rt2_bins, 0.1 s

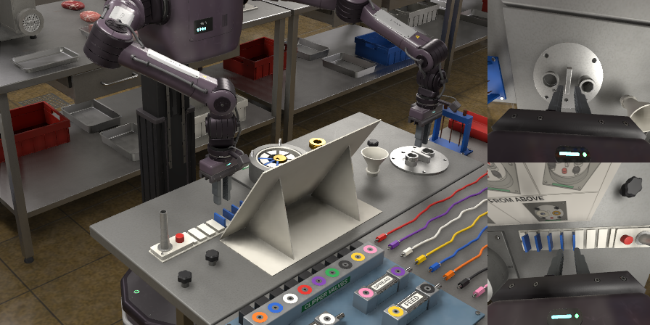R 455 -232 83, 1 0 -100, 5 -100 0, 21. L 588 450 70, 0 0 -100, 3 -100 0, 21. Base. Camera 1596 -1192 1013, -65 59 -49, 67 75 1

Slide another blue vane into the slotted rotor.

0 129 125 125 128 128 126 207 128 128 128 128 128 128 206 128 128 128
